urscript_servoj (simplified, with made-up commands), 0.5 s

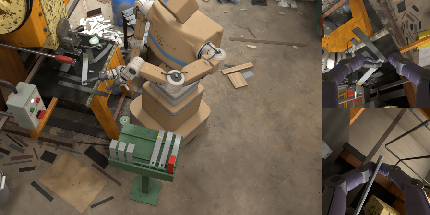R joints 10 5 -39 84 64 -8 -29, 511 -290 51, 90 -43 -7, 31 52 80, 0, tips 0 -7 145, 0 7 146. L joints 99 0 -81 70 -70 0 -17, 469 -54 184, 17 -47 -87, 99 8 15, 36, tips 0 27 146, 0 -26 146. Torso joints 322. Base. Camera 1111 885 1655, -42 -37 -83, -71 70 5
right: servoj([0.1706, 0.0804, -0.6825, 1.4734, 1.1085, -0.1351, -0.5032])
right: rq_move(255)
right: set_thumb([0.000, -0.007, 0.145])
right: set_index([0.000, 0.007, 0.146])
left: servoj([1.7260, -0.0025, -1.4134, 1.2293, -1.2295, -0.0016, -0.2951])
left: rq_move(183)
left: set_thumb([0.000, 0.027, 0.146])
left: set_index([0.000, -0.026, 0.146])
set_torso([0.322])
set_base([0.000, 0.000, 0.0000])

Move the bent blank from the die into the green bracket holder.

right: servoj([0.1601, 0.2505, -0.8106, 1.6427, 0.9100, -0.2366, -0.6604])
right: set_thumb([0.000, 0.020, 0.127])
right: set_index([0.000, -0.031, 0.117])
left: servoj([1.7335, 0.2756, -1.3784, 1.4748, -1.1060, -0.0424, -0.6019])
left: rq_move(182)
left: set_index([0.000, -0.025, 0.147])
